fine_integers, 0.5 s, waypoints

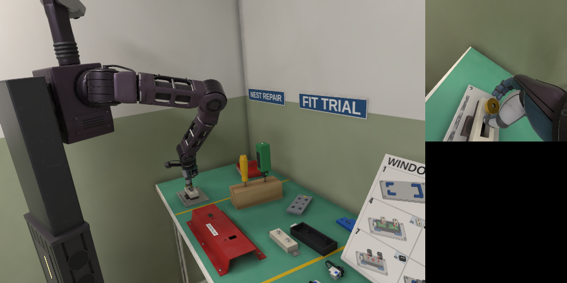R 391 -67 54, 0 0 -100, 67 75 1, 39, tips 13 14 105, 20 65 106, 5 65 106, -8 34 55, -18 33 50. Base. Camera -311 -929 549, 68 67 -28, 67 -73 -11
39094,-6729,5416,11201,29316,80,3868,1282,1364,10483,1963,6488,10551,540,6495,10558,-816,3419,5506,-1794,3276,4986,0,0,0

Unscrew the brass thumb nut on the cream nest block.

38920,-6905,5424,23424,20937,22,3858,1302,1296,10484,1961,6481,10549,540,6487,10560,-819,3423,5443,-1750,3280,4981,-3,-4,1
